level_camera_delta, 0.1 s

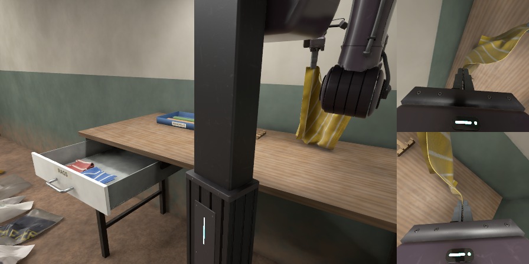R 545 105 821, 26 84 47, 94 -33 7, 2. L 472 5 992, 16 94 30, -29 34 -90, 2. Base. Camera 1202, 0 28 96, 100 0 0

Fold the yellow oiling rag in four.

R509489501493491498498 L495506505501514500498 B500500500
